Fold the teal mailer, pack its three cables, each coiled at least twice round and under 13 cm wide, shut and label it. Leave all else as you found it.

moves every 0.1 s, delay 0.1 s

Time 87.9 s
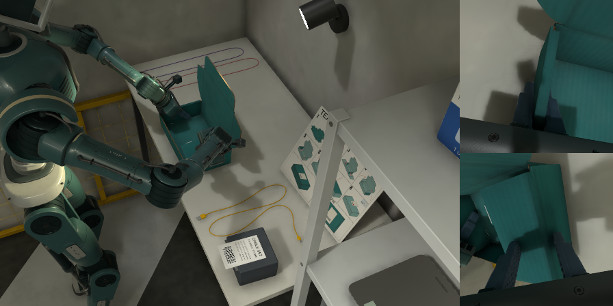C547 R480795526479586546535551421041e467718437 L461808585553581525543500410009e374746614

R500508501482500493497
R500509501483500493500e508486529
R500510501483500493497
R500511500483500493500
R500511501484500493500
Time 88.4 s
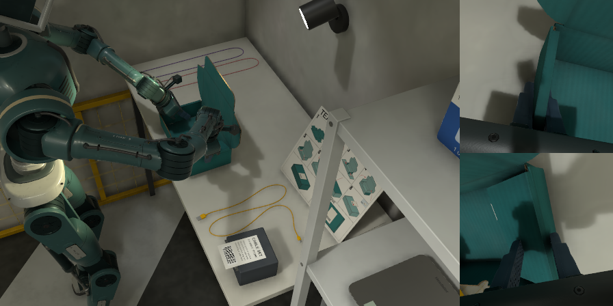C547 R480797525493598516540518410035e471711452 L461808585553581525543500410009e374746614

R502511501490500491497
R504511502496501488496
R506512503502501486500
R507511504506500484500
R507511504508500484500
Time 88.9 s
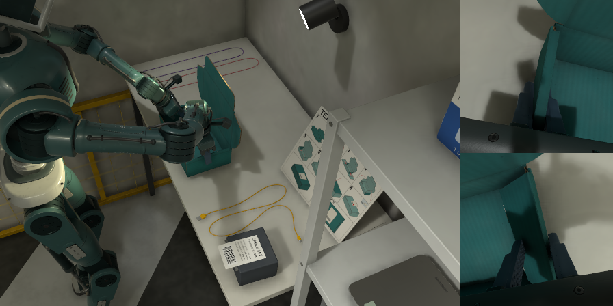C547 R482801526515599506541499409031e471710457 L461808585553581525543500410009e374746614

R507510503508500484500e499506495
R508509504508500483500e499507498
R509508504507500483500
R509507504507500484500 L500511500
R509506504507500485490
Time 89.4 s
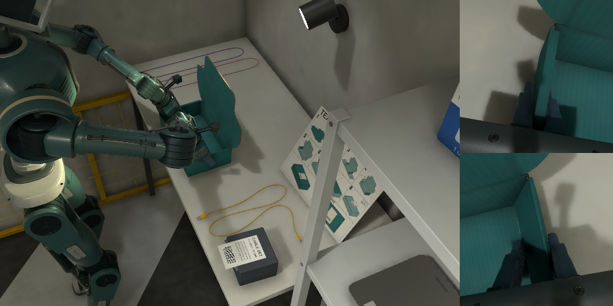C547 R486804527545587519541499409032e470715455 L461808585553581525543500410009e374746614

R507505501505500490500
R506504497502501496478
R506503497
R506503499500500500491
R505502500499501500493
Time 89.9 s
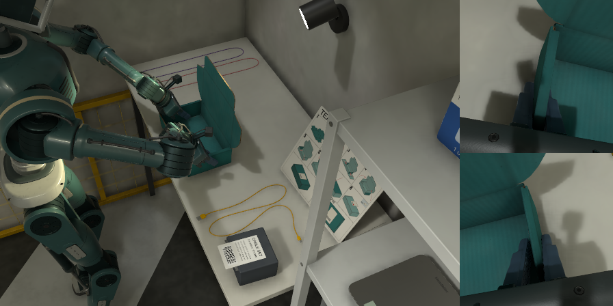C547 R488805526554580525542501409014e470717452 L461808585552581525544500410009e374746614

R504502499499501500493
R503502500499501500494
R503502500499501499495
R503502501499502499495
R503502501499502500495
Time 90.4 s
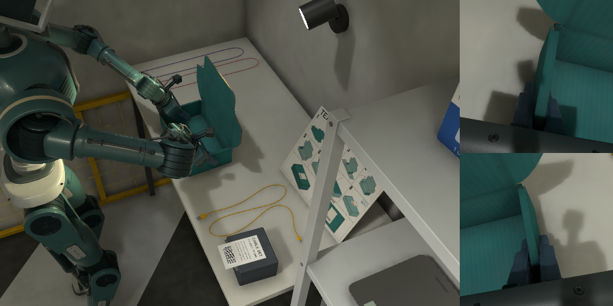C547 R489805526554580526542500409009e470717452 L461808585552581526544500410009e374746614

hold
R503502501500502500500
hold
hold
hold
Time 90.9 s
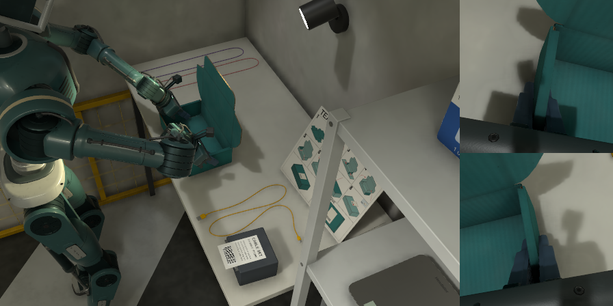C547 R489805526554580525543500409008e470717452 L461808585552581526544500410009e374746614

hold
hold
R502502501500502500508
hold
R503503501
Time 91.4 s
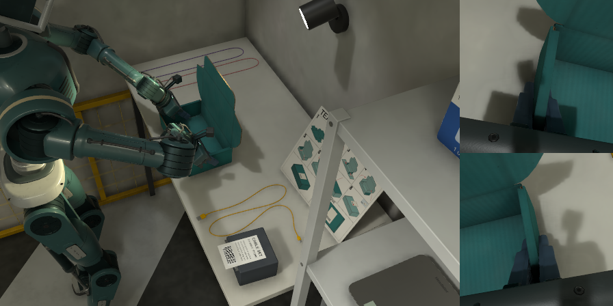C547 R489805526554580525542500409009e470717452 L461808585552581526544500410009e374746614

R503504501500502500508
R503510501
R503517501e498508507
R502521501499501500508
R501522500
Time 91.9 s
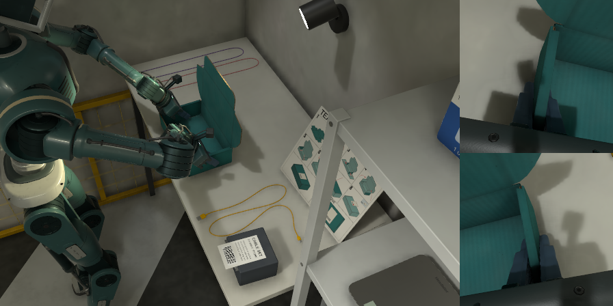C547 R489807526555579525541500409010e469718453 L461808585552581526544500410009e374746614

R501520500
R501522500
hold
R502519501500500498508
R502518501
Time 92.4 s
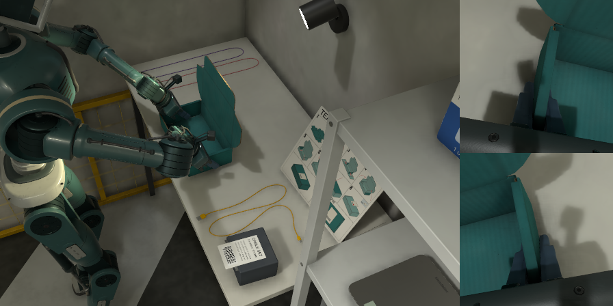C547 R489809526553581524541500409010e469719454 L461808585552581526544500410009e374746614

hold
R502517501501500498510 L500510499501500498510
R501512500501500498504 L501507500501500498506
R501506499500501497507 L501503500501500498517e500499501
R500500499499501497500 L500497501501500499500
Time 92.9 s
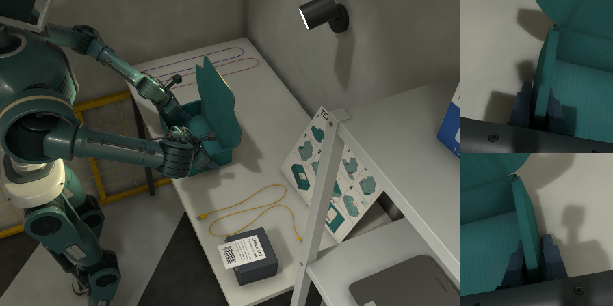C547 R489809526552582525541501409014e469719453 L461808585553581525544500410016e374745615

R497492497499500499510 L497489500499500502500
R491477493497500505500e504479494 L491474498496500508500
R487464489494500511500 L484462497494501514500
R485462487492500515500 L482462498494504516500
R485468483492499516506 L482468501495510517507
